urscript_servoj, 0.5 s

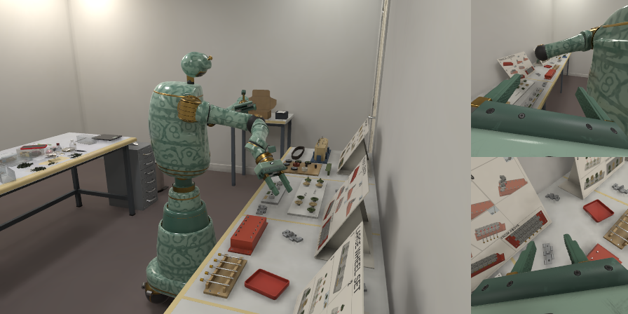R joints 84 -1 98 104 -19 -60 134, 398 -692 988, 36 -68 -64, -86 -50 5, 56. L joints 32 50 -19 125 -69 70 -87, 361 107 1157, -10 -99 -7, -96 11 -25, 110. Torso joints 343. Base. Camera 109 -1854 1469, 10 95 -28, 99 -10 -1
servoj([1.4731, -0.0166, 1.7105, 1.8096, -0.3265, -1.0465, 2.3303]) # right
rq_move(126) # right
servoj([0.5563, 0.8675, -0.3325, 2.1759, -1.2118, 1.2186, -1.5194]) # left
rq_move(0) # left
set_torso([0.343])
set_base([0.000, 0.000, 0.0000])

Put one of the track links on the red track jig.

servoj([1.3492, 0.0809, 1.8300, 1.4561, -0.4130, -0.8040, 2.4459]) # right
servoj([0.5559, 0.8675, -0.3317, 2.1754, -1.2106, 1.2197, -1.5210]) # left
